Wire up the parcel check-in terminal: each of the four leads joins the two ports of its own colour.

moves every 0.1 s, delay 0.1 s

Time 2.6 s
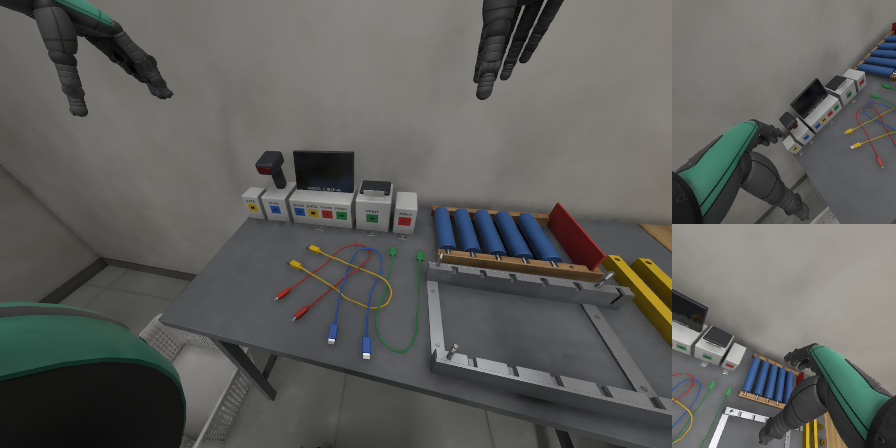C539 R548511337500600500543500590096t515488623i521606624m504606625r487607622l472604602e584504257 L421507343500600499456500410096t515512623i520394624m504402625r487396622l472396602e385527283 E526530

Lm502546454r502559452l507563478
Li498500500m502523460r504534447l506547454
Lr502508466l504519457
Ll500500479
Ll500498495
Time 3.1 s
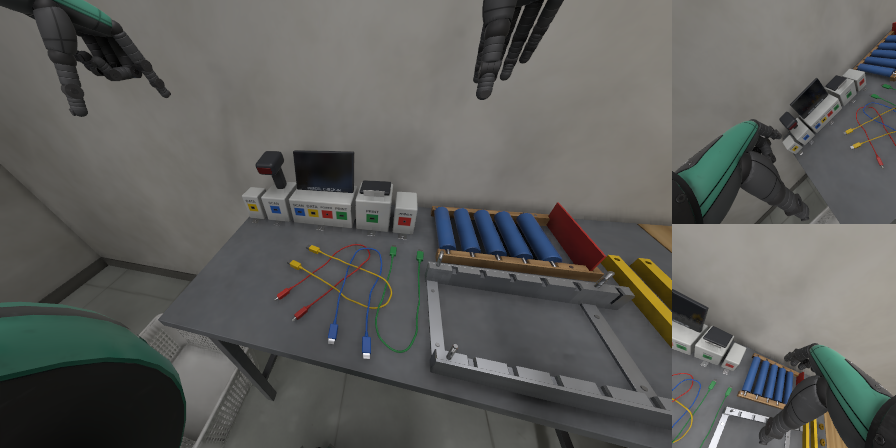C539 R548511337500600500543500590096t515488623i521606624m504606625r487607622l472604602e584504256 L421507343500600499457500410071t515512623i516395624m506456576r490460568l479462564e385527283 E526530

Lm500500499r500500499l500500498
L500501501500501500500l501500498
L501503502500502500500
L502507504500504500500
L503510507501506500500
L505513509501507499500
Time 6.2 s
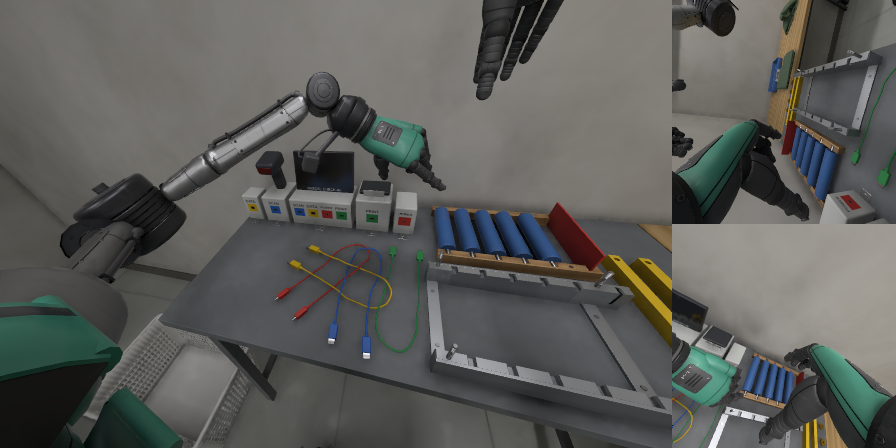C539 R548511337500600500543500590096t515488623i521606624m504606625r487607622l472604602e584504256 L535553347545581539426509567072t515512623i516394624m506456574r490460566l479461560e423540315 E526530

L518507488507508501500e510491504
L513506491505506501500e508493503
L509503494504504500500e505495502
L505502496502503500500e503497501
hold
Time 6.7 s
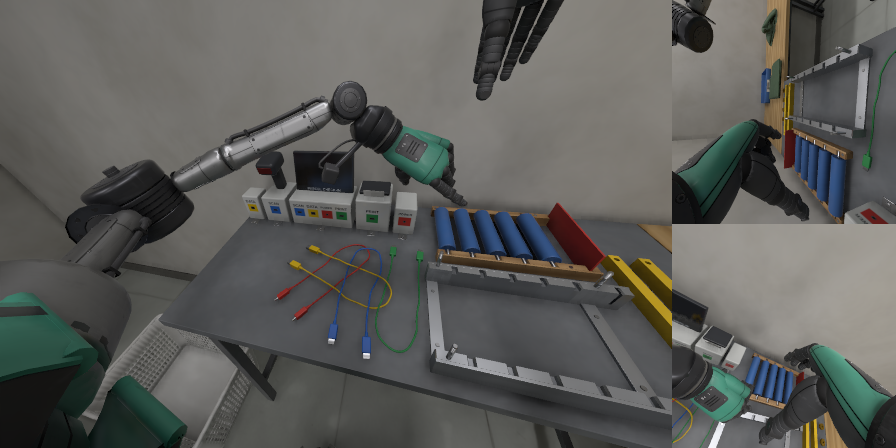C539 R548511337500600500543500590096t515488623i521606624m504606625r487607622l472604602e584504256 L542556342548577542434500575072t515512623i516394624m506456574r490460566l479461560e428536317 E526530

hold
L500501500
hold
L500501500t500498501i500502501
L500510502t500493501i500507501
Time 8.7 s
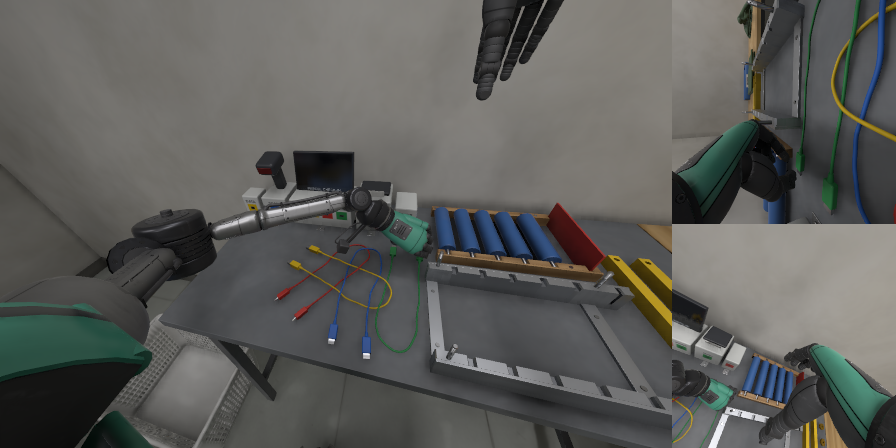C539 R548511337500600500543500590096t515488623i521606624m504606625r487607622l472604602e584504256 L545603350548576542434500575009t516472623i516439624m506456573r490460565l479461559e432555315 E526530

hold
hold
hold
L500499499
hold
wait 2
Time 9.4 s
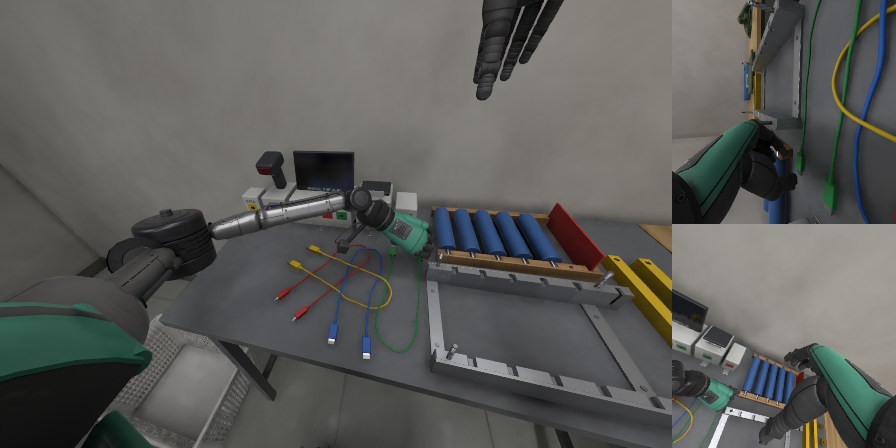C539 R548511337500600500543500590096t515488623i521606624m504606625r487607622l472604602e584504256 L545603350548577542434500575016t515475624i515432626m506456574r490460566l478461560e432555315 E526530

L500500500499498501500
L501500499498496502500
L501499499497495503500
L502499499496494503500
L502499500496493503500
L502501499496493503500
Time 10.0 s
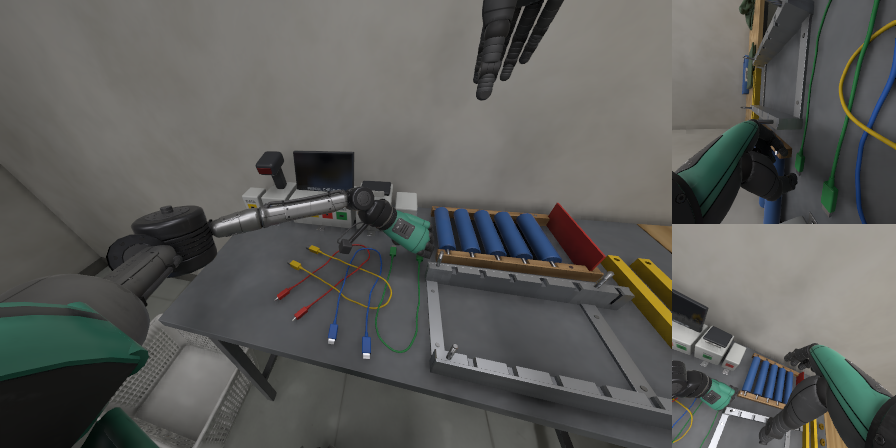C539 R548511337500600500543500590096t515488623i521606624m504606625r487607622l472604602e584504256 L545603350543580542429500571016t515475624i515432626m506456574r490460566l478461560e433553316 E526530

L502501499496493504500
L503501499496493504500
L503501500496493504500
L503502500496493503500
L503504499496493503500
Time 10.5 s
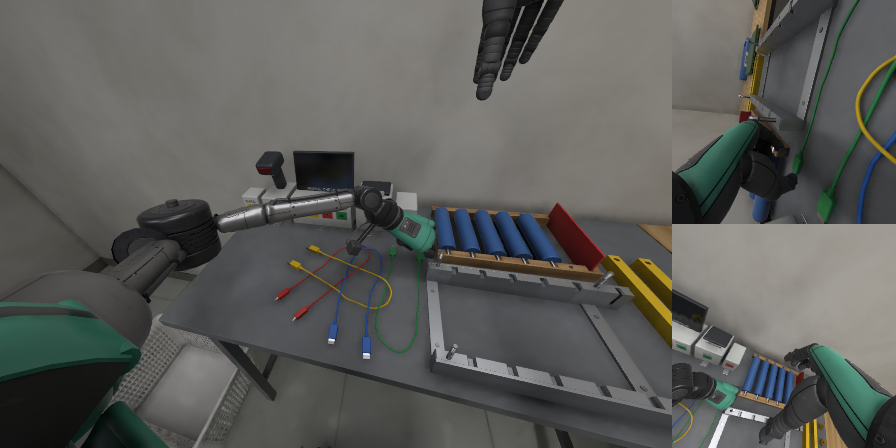C539 R548511337500600500543500590096t515488623i521606624m504606625r487607622l472604602e584504256 L546604349532585541421500561016t515475624i515432626m506456574r490460566l478461560e435551317 E526530

L503507498497495503500
L502510499498497502500
L502511499e503501500
L501510499
L501507499
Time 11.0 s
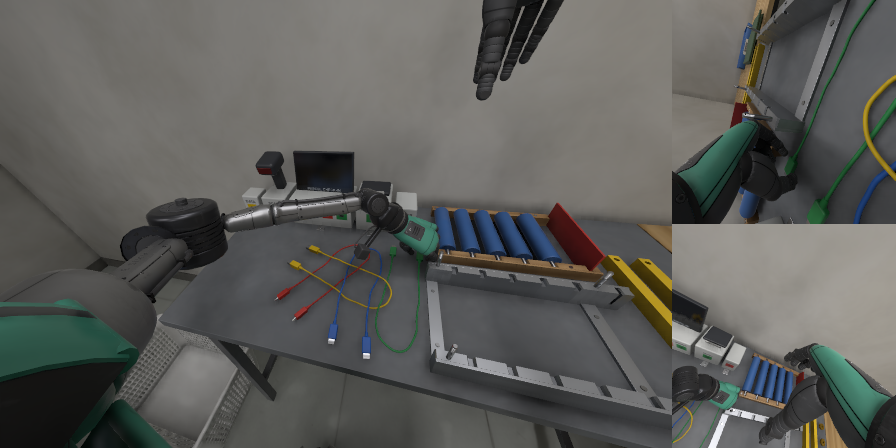C539 R548511337500600500543500590096t515488623i521606624m504606625r487607622l472604602e584504256 L547608349525588539416500555016t515475624i515432626m506456574r490460566l478461560e438551317 E526530

hold
Lt501500500
hold
L499504501
Li500498500
Lt501496500i500502500
L499504500t501495500i500504500
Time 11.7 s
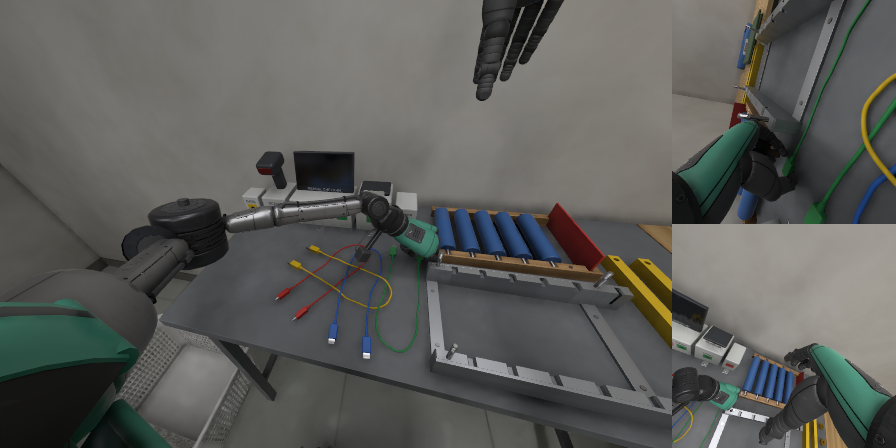C539 R548511337500600500543500590096t515488623i521606624m504606625r487607622l472604602e584504257 L547609349526588539417500555016t514475624i515432625m506456574r490460566l478461560e438551318 E526530

L499503499
Lt501494500i500505500
Lt501495500i501506500
L499503501t501495500i501507500
Lt501494500i501508500
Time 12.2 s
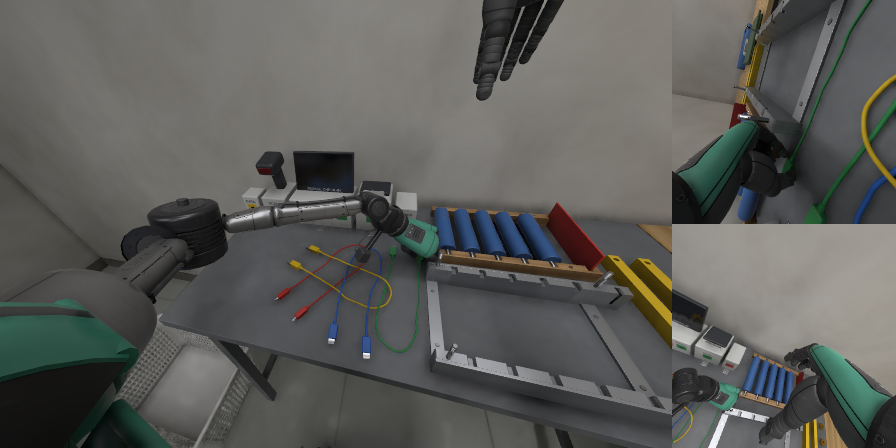C539 R548511337500600500543500590096t515488623i521606624m504606625r487607622l472604602e584504257 L547609348526588539417500555009t514469625i515434626m506456574r490460566l478461560e438551317 E526530

L498503502i501509499
Lt500495500i501510499
Lt501496498i502509497
Lt501490496i502515495m500500498r500500498l500500498
Lt502484494i504520493m500500497r500500497l501500497
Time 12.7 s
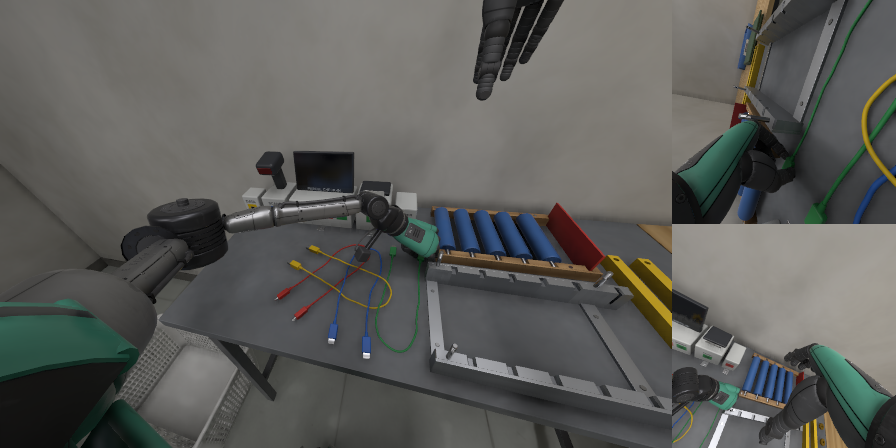C539 R548511337500600500543500590096t515488623i521606624m504606625r487607622l472604602e584504257 L547609349526588539417500555004t515466625i515438627m506456574r490460566l478461560e438551317 E526530

L499503501t502483494
Lm500500497r500500497l501499497
L496503501m500500497r500500497
L493503502i502519493m500500497l500500498
L488502505m500500497r500500497l500500498
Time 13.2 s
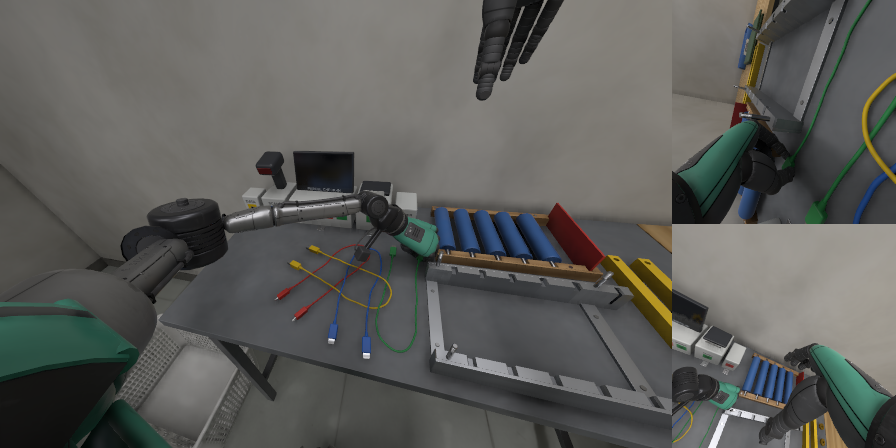C539 R548511337500600500543500590096t515488623i521606624m504606625r487607622l472604602e584504257 L547609349526588539416500555002t514465624i517438626m506456569r490460561l479460555e438551317 E526530

L484502507
L481501508m500500497r500499497l500499498
L481502508
L484502507t503484495m500500497l500499498
L488503505
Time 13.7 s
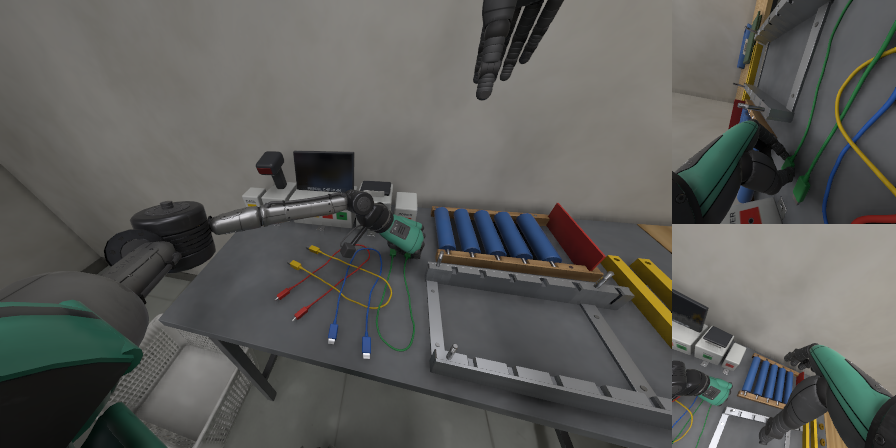C539 R548511337500600500543500590096t515488623i521606624m504606625r487607622l472604602e584504256 L539609352526588539417500555003t514465624i515439626m506456565r490459558l478459553e433552316 E526530

L493503503m500499498r500499499l500499498
hold
L498503501
Lm500500499r499499499
L500500500500500500500
hold
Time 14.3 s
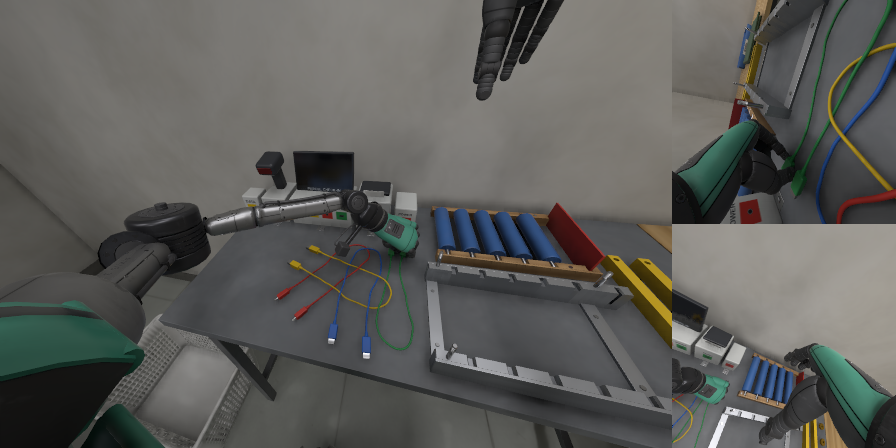C539 R548511337500600500543500590096t515488623i521606624m504606625r487607622l472604602e584504257 L537609353526588539417500555003t515465624i515439626m507455563r490458556l478458551e431552316 E526530

hold
hold
Lt503486495i503515495r500499500
L499501500t501494498i501506498
L498502501t500501500i500499500r500501500
Lr500501500
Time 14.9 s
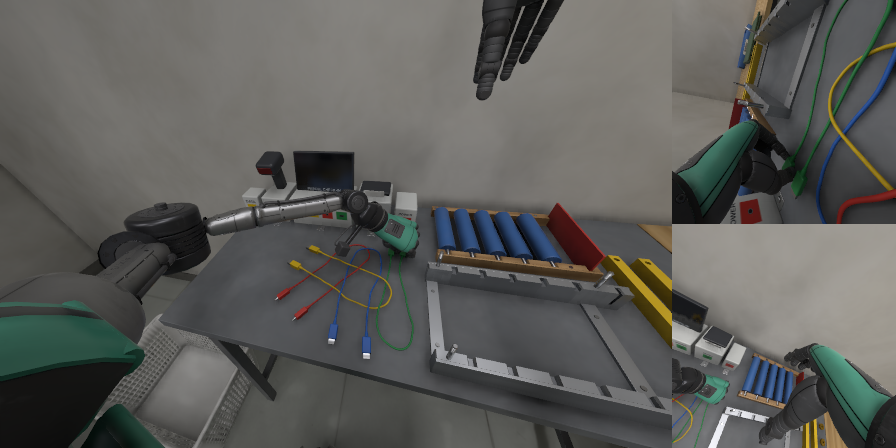C539 R548511337500600500543500590096t515488623i521606624m504606625r487607622l472604602e584504256 L537609353526588539417500555004t515466624i516439626m507455562r490457556l478458551e431552316 E526530

Lt500502500i500498500
L500502500500500501500t500502500i500498500
Lt500504500i499495500m500500501
Lt500509500i499492500m500500502r500502503l500501501
Lt500508500i499491500m500501507r500501506l501502505
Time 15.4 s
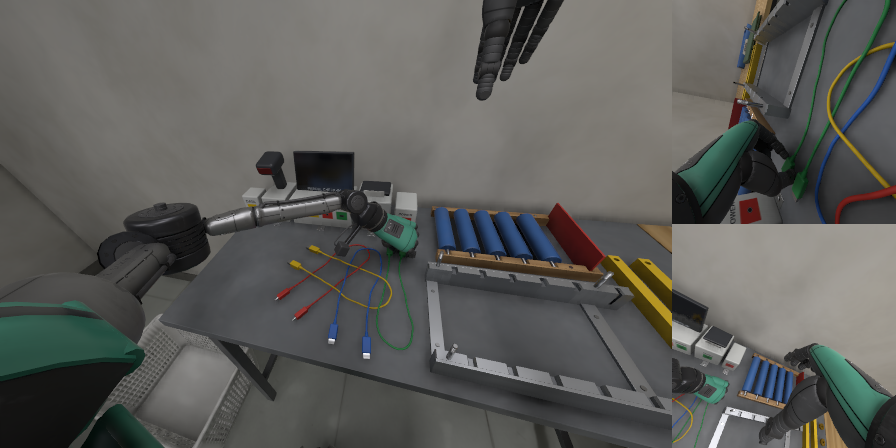C539 R548511337500600500543500590096t515488623i521606624m504606625r487607622l472604602e584504256 L536609354526588539417500555008t515469624i515437626m507455563r490458556l478458551e431552316 E526530

Lt501507500i500492500m500501505r500501505l501503505
Li500495499m500501507l501501506
Lm500500505r500500502
Lt501501500m500500505r500500505l500500504
L500500500t501497500i501502500r500500504
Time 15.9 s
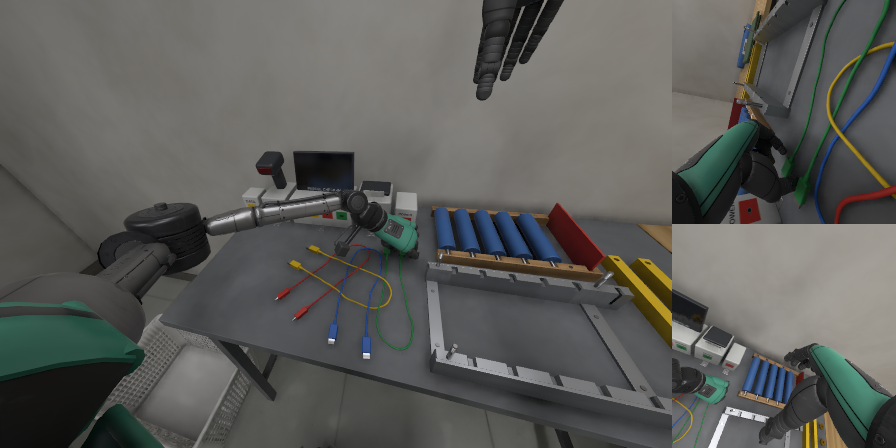C539 R548511337500600500543500590096t515488623i521606624m504606625r487607622l472604602e584504256 L536609353526588539417500555019t514477624i515428625m507457571r490460562l479461557e431552316 E526530

L499499500t502490498i502509499m500500499r500500501l500500499
L499493500501499499500t502484497i502515498m500500497r500500497l501500497
L499486500502497499500t501490498i501509499
L498486499506492497500t500507502i499496502m500500502r500500502l500500502
L497491499509488496500m500500502r500500502l500500502
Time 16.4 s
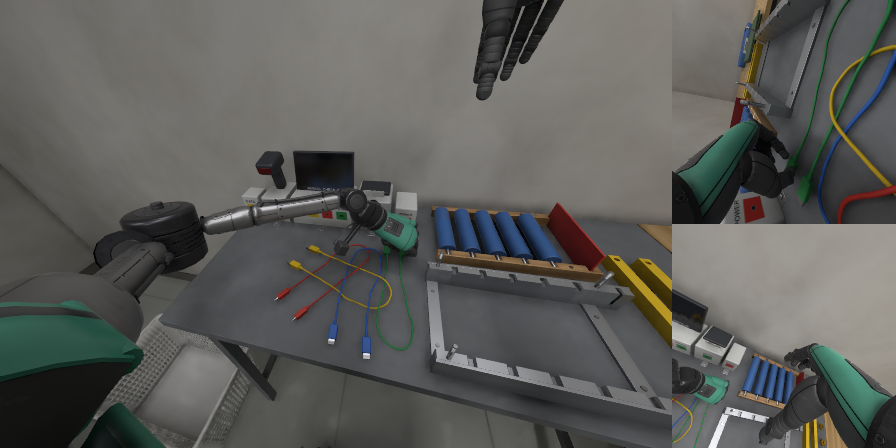C539 R548511337500600500543500590096t515488623i521606624m504606625r487607622l472604602e584504256 L536607353526588541416500554001t516464622i517439623m507456571r490460563l479461557e429551315 E526530

L498496498510487495500r500500502
L499498498509488495500i499498500m499500501r500500501l500500501
L500500498507491496500
L500500499505494498500
L500499500503496499500m500500501
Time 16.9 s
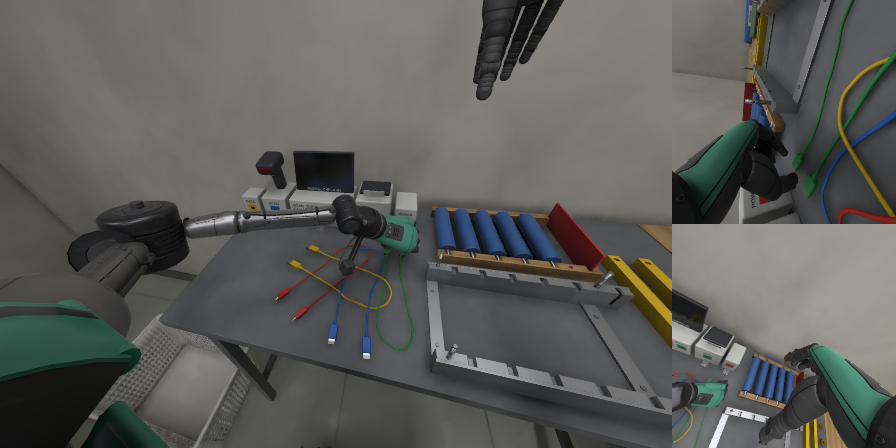C539 R548511337500600500543500590096t515488623i521606624m504606625r487607622l472604602e584504256 L535604353522578558407500536015t515475625i515432626m506457574r490460566l478461559e423549314 E526530

hold
hold
L505505499
L510509498
L510512498
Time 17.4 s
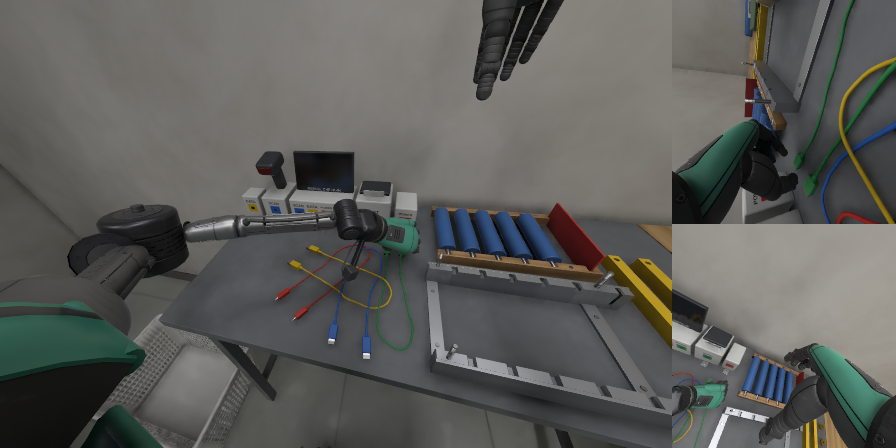C539 R548511337500600500543500590096t515488623i521606624m504606625r487607622l472604602e584504256 L536605354521577561405500532016t515475625i515431626m506457574r490460566l478461560e424551313 E526530

L506511499
L502510500
L501507500
L500504499
hold
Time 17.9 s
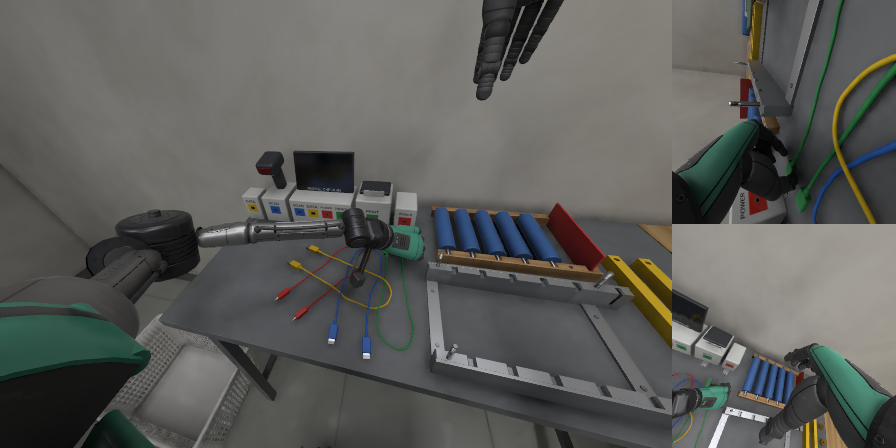C539 R548511337500600500543500590096t515488623i521606624m504606625r487607622l472604602e584504256 L539609353521577561405500532016t515475625i515431625m506457574r490460566l478461560e427554314 E526530

hold
L497503500t501496500i500503500
L495502500t501494500i501505500
L495502500t501494500i501506500
L496502501t501494500i501507500
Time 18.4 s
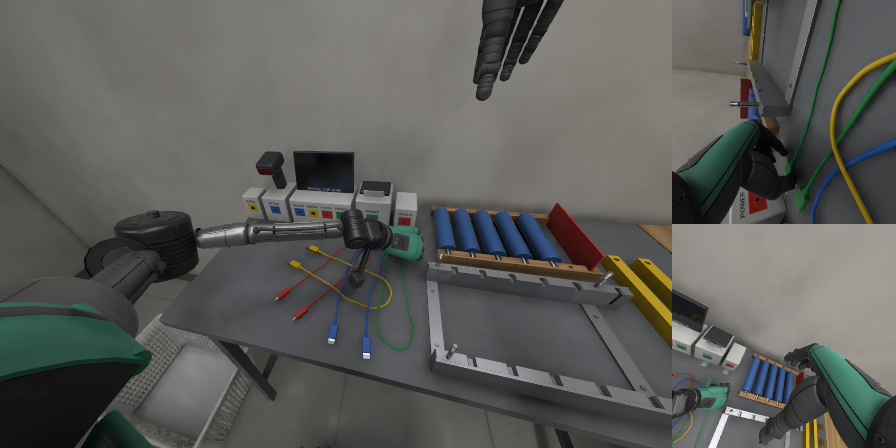C539 R548511337500600500543500590096t515488623i521606624m504606625r487607622l472604602e584504256 L538610353521576561405500532014t514473625i514431626m506457574r490460566l478461560e426554314 E526530

Lt501495500i501507500
L497502501t501495499i501509499
Lt500495500i501510499
L498503501t500495500i501510499
Lt500497499i501508498m500500499
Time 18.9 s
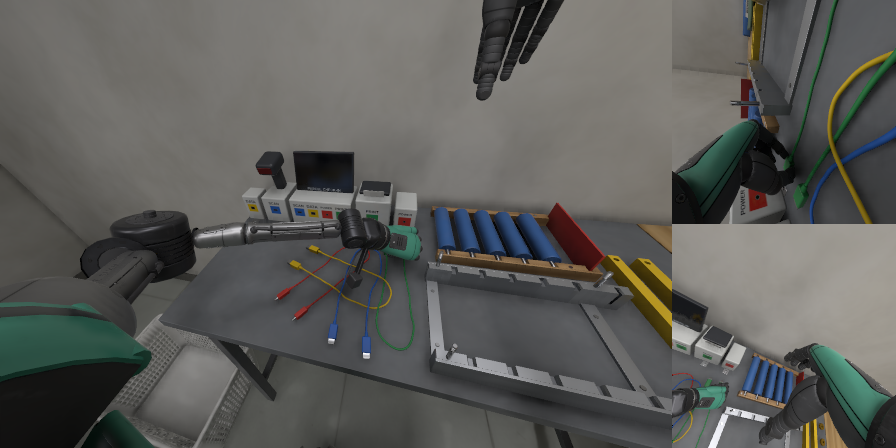C539 R548511337500600500543500590096t515488623i521606624m504606625r487607622l472604602e584504256 L537609353521576561405500533005t515467624i515437627m506457574r490460566l478461560e425553313 E526530

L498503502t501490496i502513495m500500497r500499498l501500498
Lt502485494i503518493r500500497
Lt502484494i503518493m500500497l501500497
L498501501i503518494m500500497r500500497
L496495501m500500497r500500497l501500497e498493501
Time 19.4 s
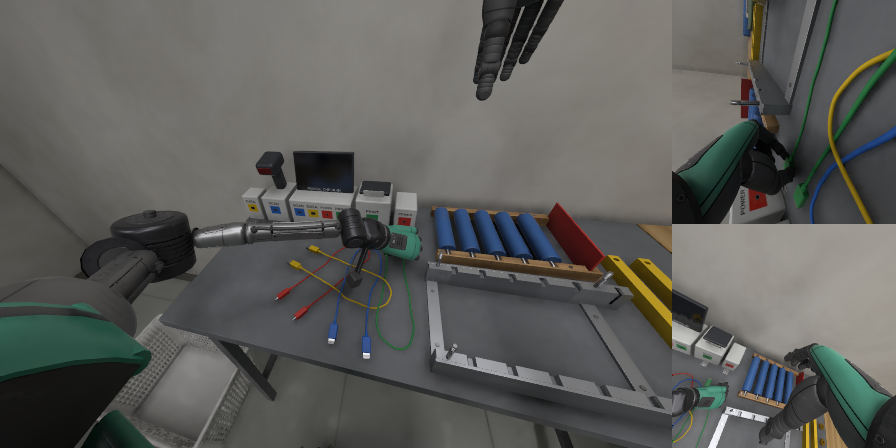C539 R548511337500600500543500590096t515488623i521606624m504606625r487607622l472604602e584504256 L537609353521576561406500533002t515465624i515439626m506456572r490460564l479461558e425553313 E526530

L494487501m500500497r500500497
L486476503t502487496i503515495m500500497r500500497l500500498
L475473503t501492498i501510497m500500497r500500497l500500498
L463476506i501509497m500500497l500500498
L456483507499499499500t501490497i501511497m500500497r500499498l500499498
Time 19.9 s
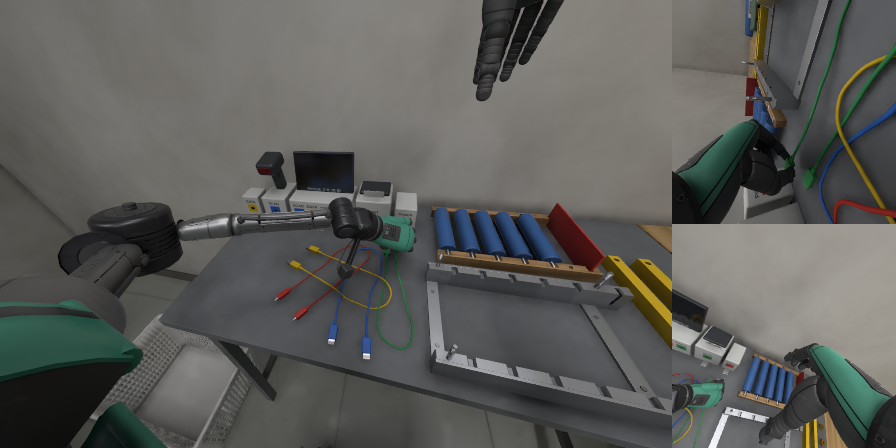C539 R548511337500600500543500590096t515488623i521606624m504606625r487607622l472604602e584504256 L531602354521577561405500532003t515466624i516439626m506456567r490460559l479461554e419548312 E526530

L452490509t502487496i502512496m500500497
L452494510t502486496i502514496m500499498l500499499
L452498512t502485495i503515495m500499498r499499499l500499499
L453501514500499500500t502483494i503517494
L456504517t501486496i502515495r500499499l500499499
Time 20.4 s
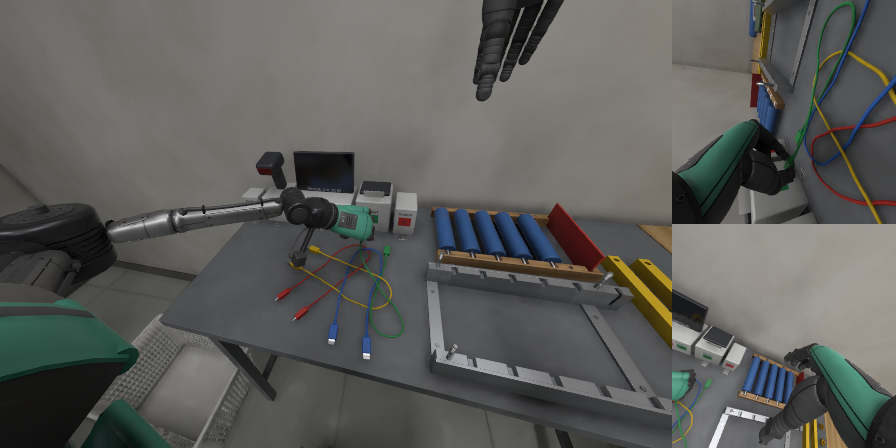C539 R548511337500600500543500590096t515488623i521606624m504606625r487607622l472604602e584504256 L508597359521577560405501532004t515466624i515439626m506455563r490459557l479459552e402542303 E526530

L462506519t501491498i501510497r500499499
L474505519t501492498i501508497m500500501
L485504518499499500500r500499500l500500501
L495503515
L500501510i501508498r500500501
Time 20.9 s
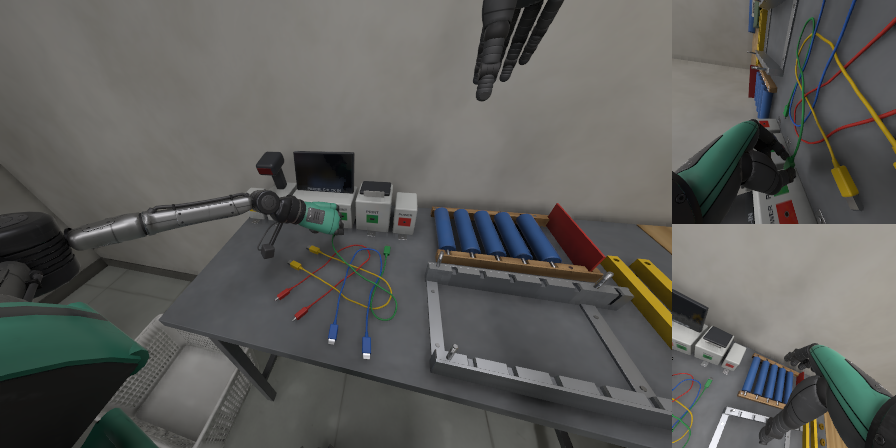C539 R548511337500600500543500590096t515488623i521606624m504606625r487607622l472604602e584504256 L491599368520577560405502530004t515467625i515439626m506455563r490458556l478458551e396541297 E526530

L501500505
hold
hold
hold
L505498503501501501500
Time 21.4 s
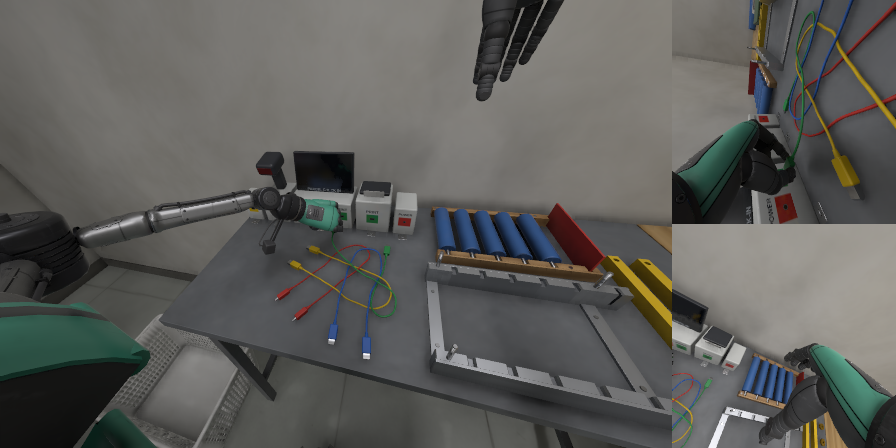C539 R548511337500600500543500590096t515488623i521606624m504606625r487607622l472604602e584504256 L491600371520577560405502530004t515466624i515439626m506455563r490458557l478458552e398541298 E526530

L508496507501502501500
L509495510e510498510
L506497511e508498508
L504498510e507501506
L502500507
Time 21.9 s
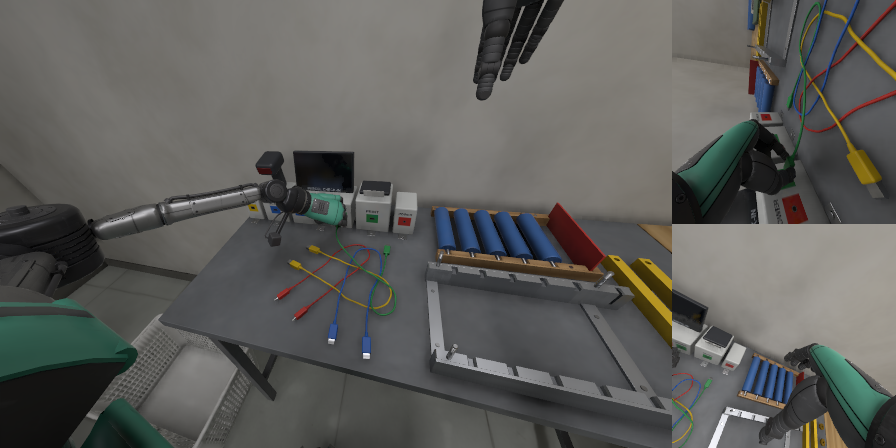C539 R548511337500600500543500590096t515488623i521606624m504606625r487607622l472604602e584504256 L494598375520577560405500532004t515466624i515439626m506455563r490458557l478458552e401541301 E526530

L502499505
L501500505
L501500505
L501500503
L500499502
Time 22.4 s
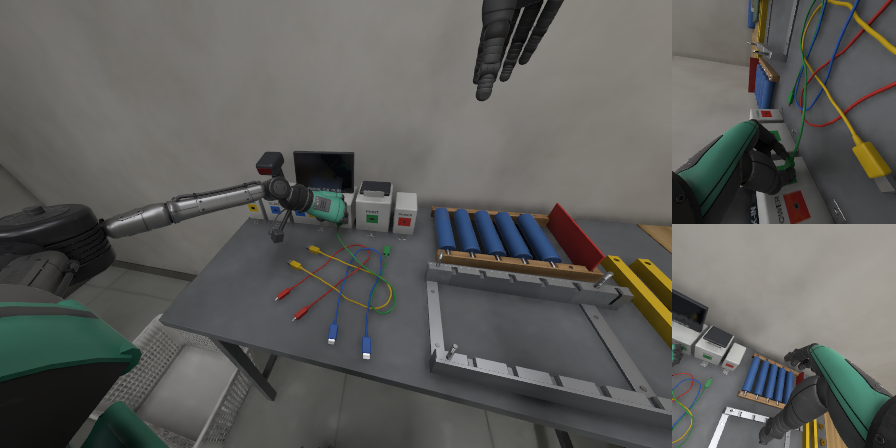C539 R548511337500600500543500590096t515488623i521606624m504606625r487607622l472604602e584504256 L495598378520577560405500532004t516466624i515439626m506455563r490458557l478458552e403542303 E526530

L500499502t500491497i502510497m500501501l501500500
Lt500490497i502511497
Lt500488496i502513496m500500499r500499499
Lt500487496i502515496l500500499
Lt500485495i502516495
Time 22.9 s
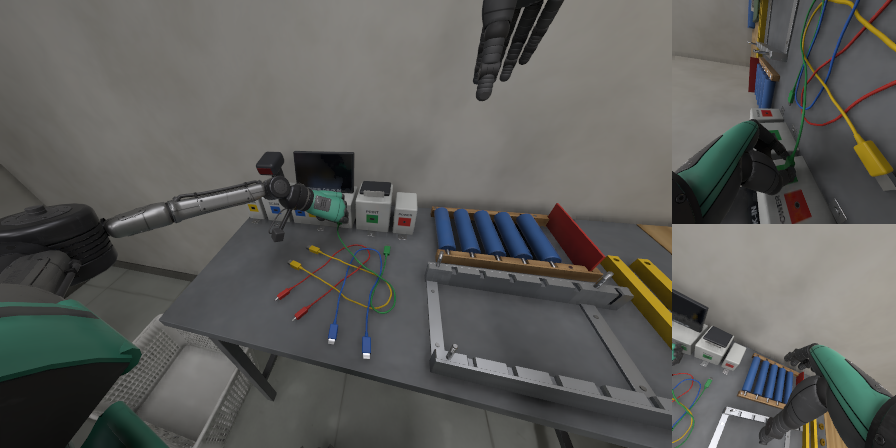C539 R548511337500600500543500590096t515488623i521606624m504606625r487607622l472604602e584504256 L495598378520577560405500532003t516466624i516439626m506455564r490457557l478458552e403542304 E526530

Lt500480493i503521492
Lt502470486i506531485m500500501
L500501502t503466483i507534482
L501501501t503465483i507534482
L501502501i507535482m500500499
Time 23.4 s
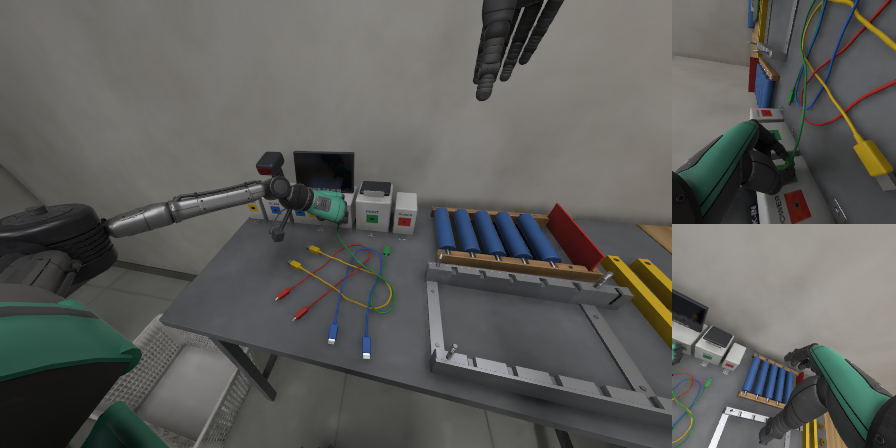C539 R548511337500600500543500590096t515488623i521606624m504606625r487607622l472604602e584504256 L495598379520577560405500532002t516465624i515440626m507455563r490457556l478458551e403543304 E526530

Lt503467484
L501501502
hold
L500499503
L500499504
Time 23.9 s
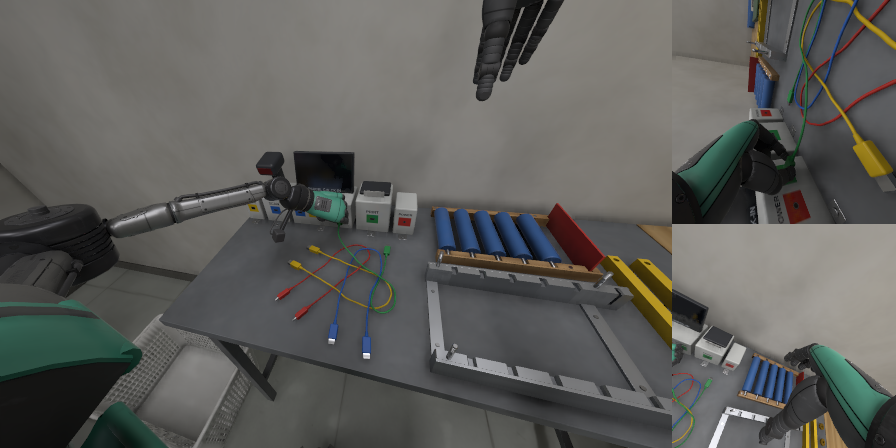C539 R548511337500600500543500590096t515488623i521606624m504606625r487607622l472604602e584504257 L496599379520577560405500532002t516465624i516440626m507455562r490457556l478458551e404543304 E526530

L500499505
L500499505
hold
hold
L500500505
L499499507
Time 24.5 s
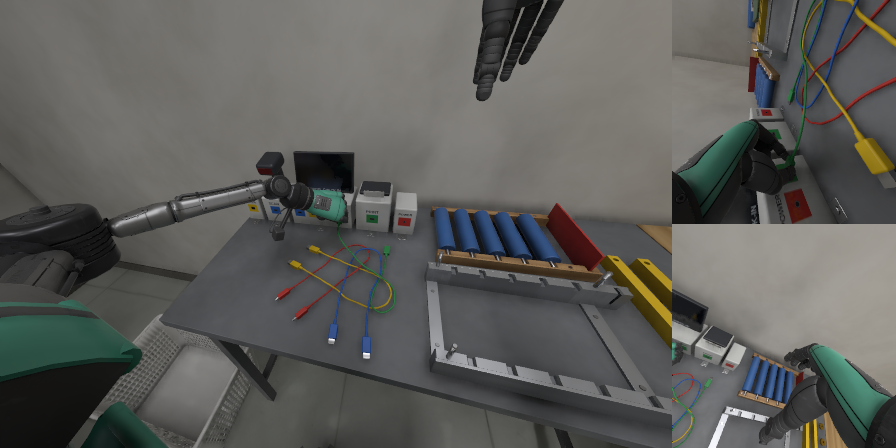C539 R548511337500600500543500590096t515488623i521606624m504606625r487607622l472604602e584504257 L495598379521577560405500532002t516465624i516440626m507455562r490457556l478458551e404543304 E526530

L499499508
L499500509
L500500510
L500501510
hold
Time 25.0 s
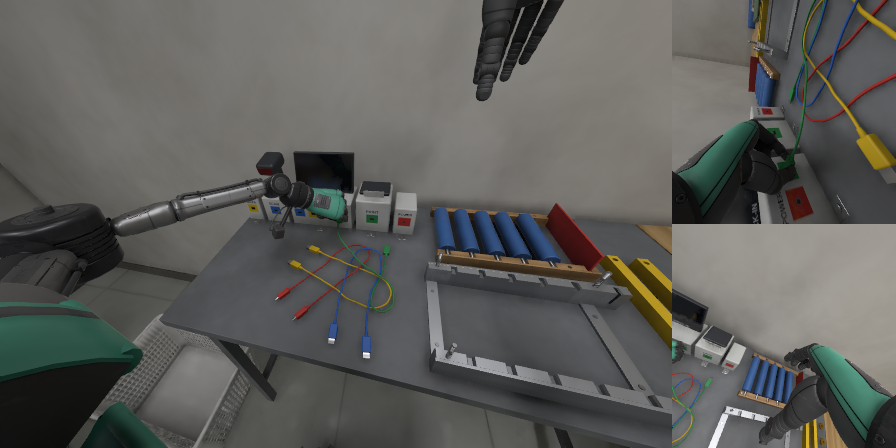C539 R548511337500600500543500590096t515488623i521606624m504606625r487607622l472604602e584504257 L495598381521577560405500532002t517465624i516440626m507455562r490457556l478458551e405543305 E526530

L499500508
hold
hold
L499500509t500467484i506535481
L499500510
L499500506t502467484i506536481
